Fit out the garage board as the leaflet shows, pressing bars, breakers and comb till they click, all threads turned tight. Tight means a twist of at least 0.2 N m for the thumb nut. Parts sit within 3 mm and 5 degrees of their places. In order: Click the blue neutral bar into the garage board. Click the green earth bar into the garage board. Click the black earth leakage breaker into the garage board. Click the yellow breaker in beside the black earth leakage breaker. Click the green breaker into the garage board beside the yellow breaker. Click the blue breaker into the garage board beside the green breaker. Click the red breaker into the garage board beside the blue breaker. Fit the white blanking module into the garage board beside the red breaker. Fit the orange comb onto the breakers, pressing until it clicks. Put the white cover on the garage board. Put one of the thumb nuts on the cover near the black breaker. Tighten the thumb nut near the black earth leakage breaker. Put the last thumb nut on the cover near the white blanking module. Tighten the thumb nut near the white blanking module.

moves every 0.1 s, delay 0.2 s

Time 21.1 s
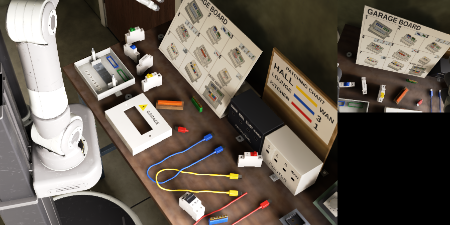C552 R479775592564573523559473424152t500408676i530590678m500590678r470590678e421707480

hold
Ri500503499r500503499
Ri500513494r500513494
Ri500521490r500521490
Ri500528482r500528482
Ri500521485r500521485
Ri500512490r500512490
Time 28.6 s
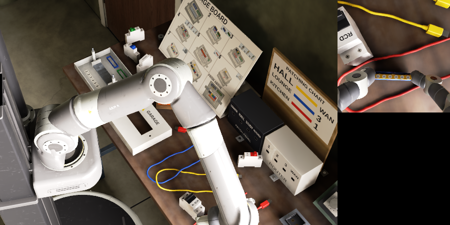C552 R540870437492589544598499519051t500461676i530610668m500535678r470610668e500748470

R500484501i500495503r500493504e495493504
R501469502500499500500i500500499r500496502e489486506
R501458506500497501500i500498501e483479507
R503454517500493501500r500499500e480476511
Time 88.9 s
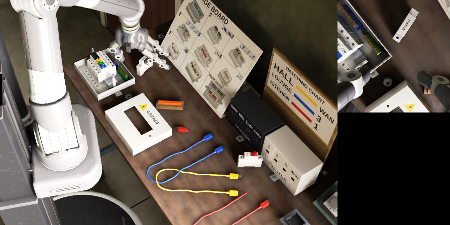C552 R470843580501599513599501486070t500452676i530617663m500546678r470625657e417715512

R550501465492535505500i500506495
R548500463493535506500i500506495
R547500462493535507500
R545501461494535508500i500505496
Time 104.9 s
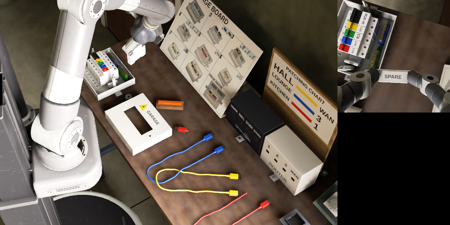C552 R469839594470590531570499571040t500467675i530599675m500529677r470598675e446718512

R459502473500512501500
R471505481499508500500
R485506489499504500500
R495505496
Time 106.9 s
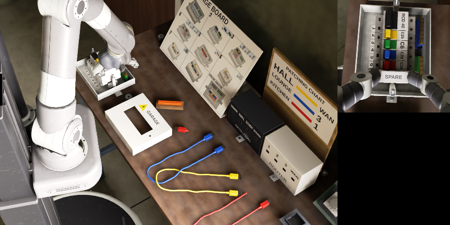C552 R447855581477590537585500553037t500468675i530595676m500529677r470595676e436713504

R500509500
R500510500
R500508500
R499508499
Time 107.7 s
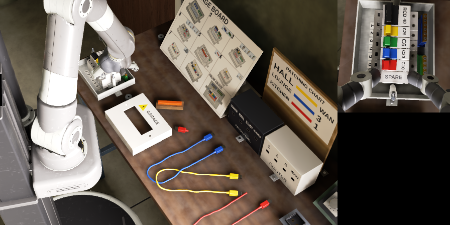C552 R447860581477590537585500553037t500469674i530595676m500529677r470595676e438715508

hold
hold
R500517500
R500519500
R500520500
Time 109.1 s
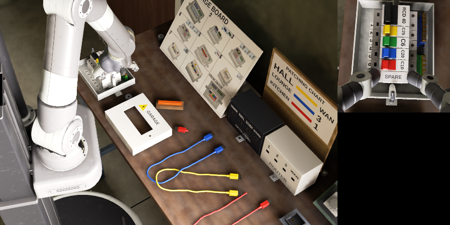C552 R447860581477590536585500553038t500468675i530593677m500529677r470593677e438715507

R500500500t500505499i500500499m500492498
Rt500499500i500499500m500501500
Rt500498500m500502500
Rt500497500m500503500
R500498500t500496500m500503500
R500494500t500490500i500514493m500510500r500515492
R500486499t500492500i500517491m500509500r500517491
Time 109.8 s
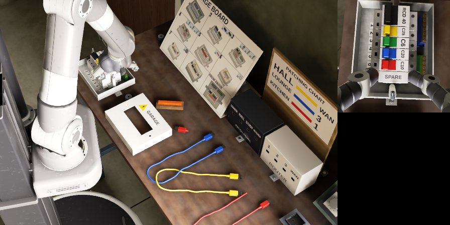C552 R447860581477590537585500553045t500465675i530593676m500532678r470593677e438714507

R500480499i500523486m500507500r500517491
R500486500i500519487r500516489
R500496500i500514490r500514489
Ri500508494r500511491
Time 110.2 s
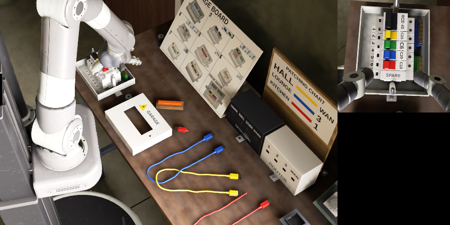C552 R447853581478590537585499553061t500457675i530612666m500541678r470611668e435712503

R500500500t500500501i500504496r500508494
R500499500t500495501i500502498m500505500
R503495500500501500500t500487500m500513500
R509491498499502499500t500479500m500521500
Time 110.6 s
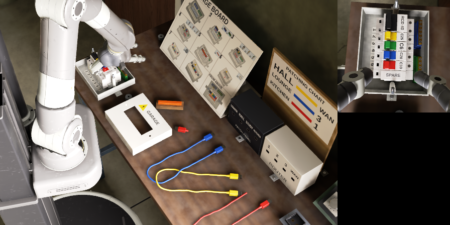C552 R447853581477590537585500553062t500456675i530623658m500541678r470624657e435712502

R523489495496506498500t500478500m500521500r500502498
R538490491492512497500
R551495486490515496500
R558499481488517495500
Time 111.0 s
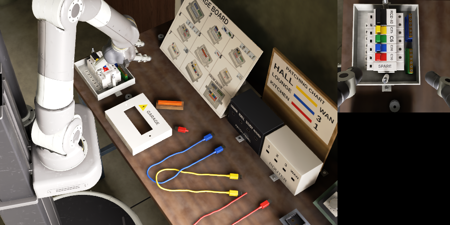C552 R454849579482592534588500547102t500437676i530624657m500562678r470623659e433711499

R560501476487518495500
R559501473487518496500e505506516
R556504469487518497500e507508520
R552510467487518498500
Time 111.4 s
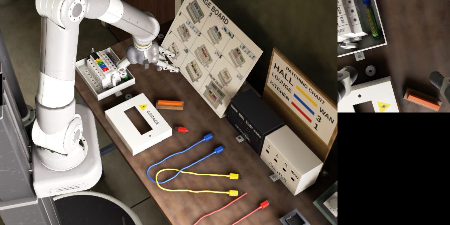C552 R477848571493597522597501525111t500432676i530625657m500566678r470623659e435712502

R543523470488515499500
R532534476491511499500
R518532486495507499500
R506522494498503499500
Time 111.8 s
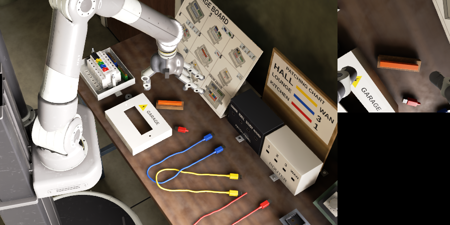C552 R501855556499600503600501497111t500431676i530625657m500566678r470623659e441717512

R501510498
hold
hold
hold
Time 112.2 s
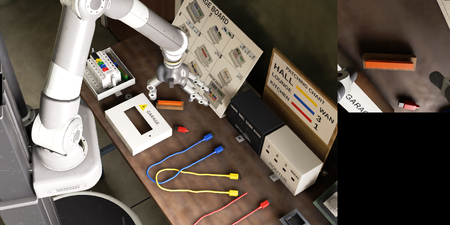C552 R504863553500600500600500493111t500431676i530625657m500566678r470623659e446722519

R497512501t500511500m500491500r500502498
R494523501t500514500m500488500
R495520500m500488500
R496509500m500489500
Rm500495500
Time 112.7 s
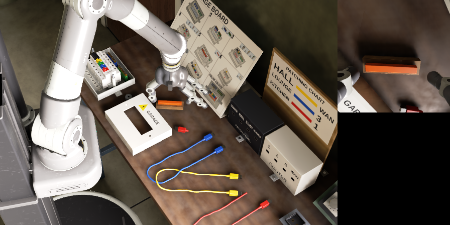C552 R503868553500600500600500493098t500438676i530625657m500560678r470622659e447724522

Rt500499500m500500501
Rt500496500i500499501m500494500r500502498
Rt500501500i500495505m500488499r500499501
Ri500493506m500488499r500496503
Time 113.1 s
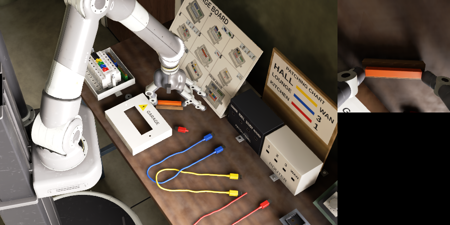C552 R502871553500600500600500493086t500444676i530624657m500553678r470622659e448725523

Rt500504500i500493506m500490499r500495504
Rt500507500i500492506m500491500r500495504
R500501500t500508500i500492506m500489500r500492506
R500500500t500509499i500492506m500488499r500492506
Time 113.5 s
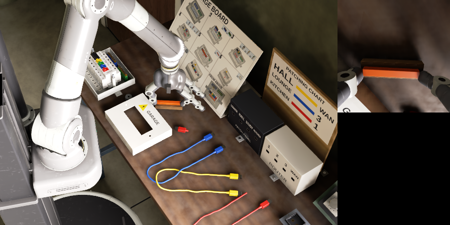C552 R502870553500600500600500493082t500442676i530618663m500547677r470618663e448725523

R500494500t500509500i500492505m500487499r500492505
R500484500i500492505r500494504
R498469502500501500500
R494458506500503500500i500493504r500494503
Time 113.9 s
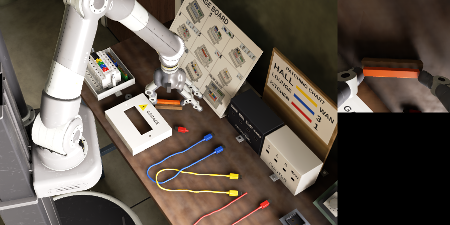C552 R502869553500600500600500493081t500443676i530608670m500547678r470609670e447724522

R483456516499508500500
R472462526499514500500i500495503
R460475533500518500500i500496502r500495502
R451488536500520501500r500494503
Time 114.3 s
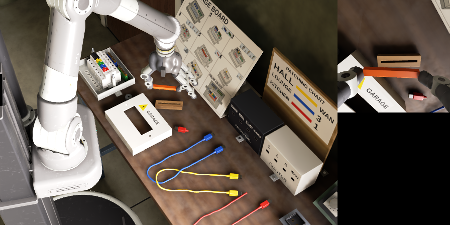C552 R497851558501600500599499484081t500443676i530601674m500547678r470602673e439717514

R446496535499521501500e473501508
R444500533500521500500i500498501r500495502
R441500529500521500500
R441500524500521501500
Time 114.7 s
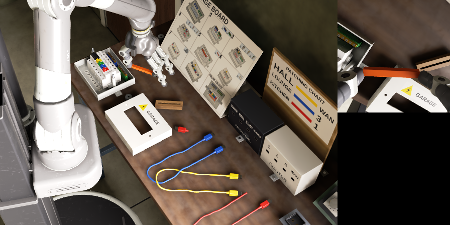C552 R475846574500600500589499454081t500443676i530598675m500547678r470597676e427716513

R441500521501521501500
R441501517501521500500e481500497
R448505511500518500500e489500499
R459509507500515501500e497501502
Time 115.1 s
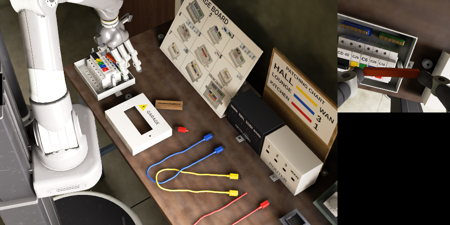C552 R448846584500600500569500428081t500443676i530597676m500547678r470594676e416716514

R475512504500510501500e501502504
R489511501e503502505
R497506500501501500500
hold
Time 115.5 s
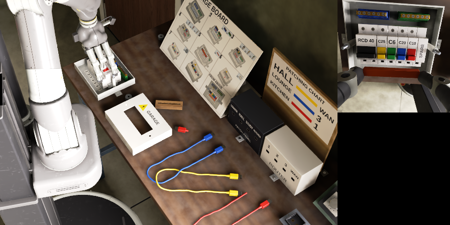C552 R433850587501600499554499416081t500443676i530597676m500547678r470594676e412716515

R500500500500500501500
hold
hold
Ri500504498r500505497
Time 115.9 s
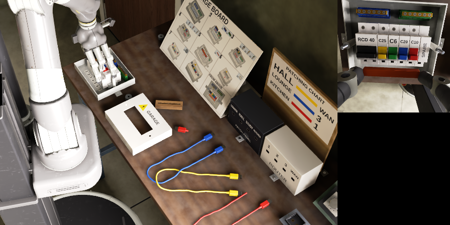C552 R432851587500600500554500416081t500443676i530597676m500547678r470594676e413717516

Ri500506497r500506497
hold
Ri500506497r500506497
Ri500506497r500506497
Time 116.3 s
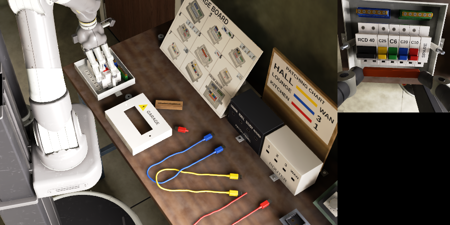C552 R432851587500600500554500416081t500443676i530600674m500547678r470598674e413717516

Ri500506497
Ri500505497r500506497
Ri500504498r500505497
hold
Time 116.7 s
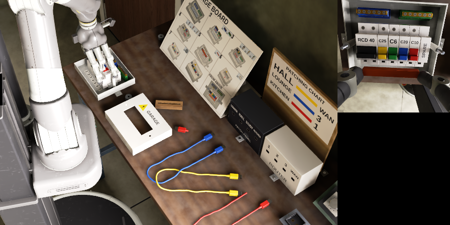C552 R432851587500600500554500416081t500442676i530608670m500546678r470604671e413717516

hold
R500508499501500499500
R499516498502501498500
R499516498
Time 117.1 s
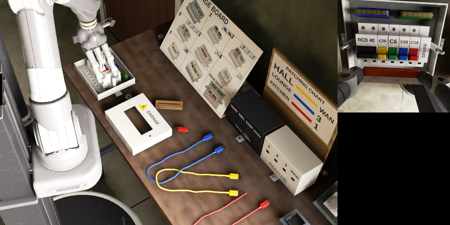C552 R432852587500600500554500416081t500442676i530610669m500547678r470608669e413717516

R500511499
R501507500
R500504500
R500503499
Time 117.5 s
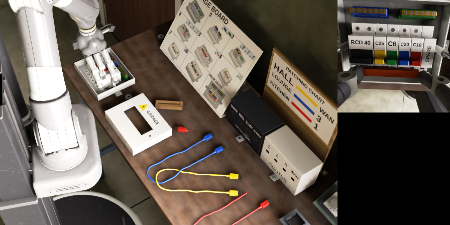C552 R432858587502600501553500415081t500442676i530611668m500547678r470608669e412718519

R500503499
R500502500
hold
hold
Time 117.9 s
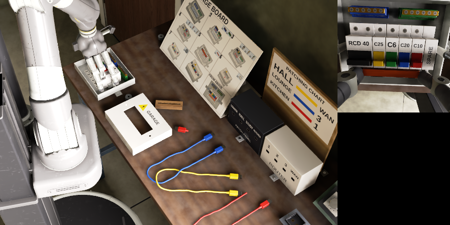C552 R432860587502600501553500415081t500442676i530611668m500547678r470608669e412719520

Rt500507500i500504497m500491499r500504497
Rt500502500i500501499m500497500r500501499
Rt500499500i500499500m500501500r500499500
Rt500498500m500502500
Rt500496500i500499501m500503500r500499501
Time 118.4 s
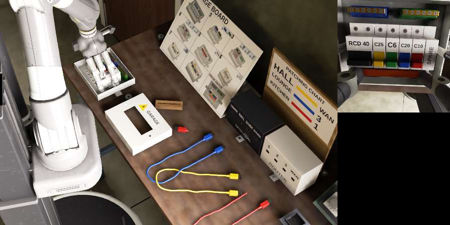C552 R432860587502600501553500415081t500442676i530612667m500547678r470610668e412719520

Rt500495500m500504500
Rt500496500i500501500m500504500r500501500
Rt500499500i500506495m500507500r500507495
Rt500503500i500510493r500510493
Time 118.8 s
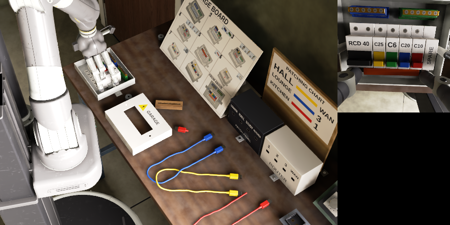C552 R432860587502600501553500415089t500438676i530611668m500551678r470609668e412719520

Ri500510492r500510493
Ri500508493r500507495
Ri500505496r500506496
R500499500i500503497r500505496
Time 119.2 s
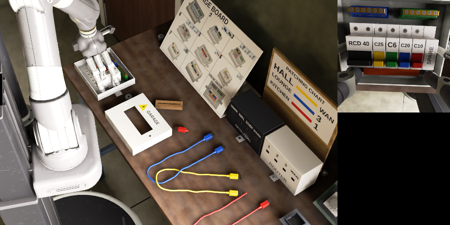C552 R432860587502600501553500415094t500440676i530620661m500557678r470618662e412719520

R500496500i500502498
R500493500r500501499
R501490502499499500500r500504497
R501490504499499501500
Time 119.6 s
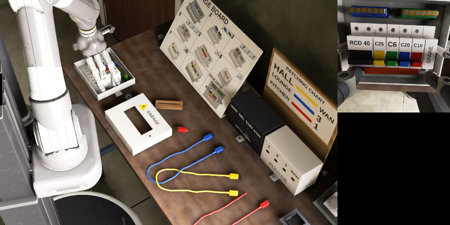C552 R432858587502600501553500415093t500440676i530624658m500557678r470621660e412719520

R500494503r500503497
hold
hold
hold
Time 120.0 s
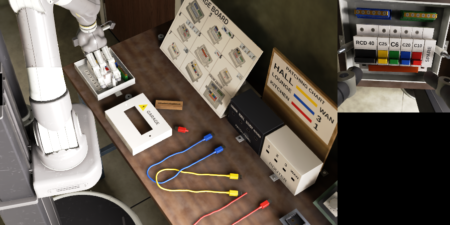C552 R432855588501600501554500416093t500440676i530624657m500557678r470625656e412718518

Rt500503500m500496500
Rt500511500m500488500
hold
Rt500510500m500488500
Rt500511500m500488500
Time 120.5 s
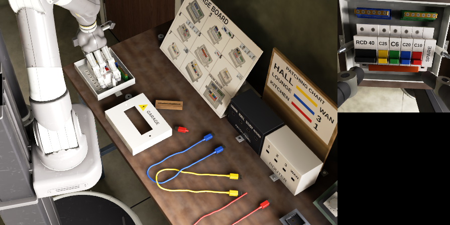C552 R432855588501600501554500416082t500445676i530624657m500551678r470625656e412718518

Rt500511500m500495500
Rt500510500m500495500
Rt500505500m500496500
Rt500503499m500493499r500499501
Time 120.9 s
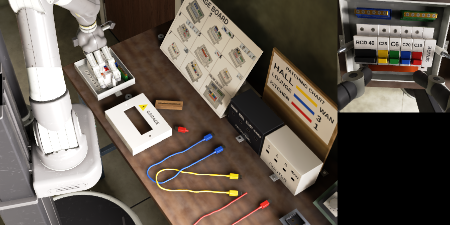C552 R432855588501600501554500416060t500457676i530624657m500540678r470625656e412718518

Rt500512497i500496504m500480495r500494505
Rt500502500i500501500m500499500r500500501
R500502500m500504501
R500504500t500496501
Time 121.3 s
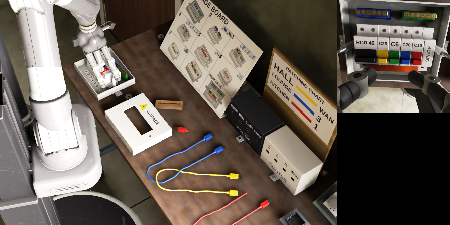C552 R432855588501600501554500416040t500464675i530623658m500528676r470622659e412718518

R500505500
R500505499
R500506499
R500508499
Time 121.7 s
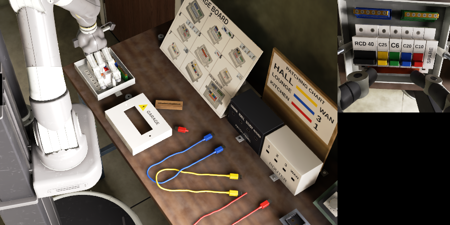C552 R432857588501600501554500416049t500463676i530625657m500535678r470624657e412719519

R500511500
R500514500m500501501
R500513499499500500500
R500513499
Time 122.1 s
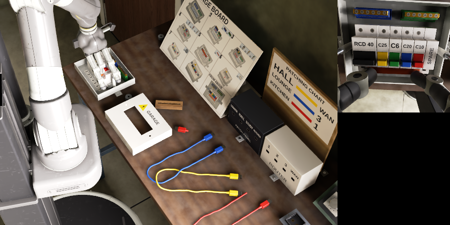C552 R432858588501600501553501415050t500463675i530625657m500536677r470624657e412719520

Rt500505500i500498502m500493500r500497502
Rt500510499i500494505m500485498r500493506
R500511499t500514497i500493506m500479496r500492506
R500503499i500492506r500492506
R502491497t500508499i500492506m500491499r500492506
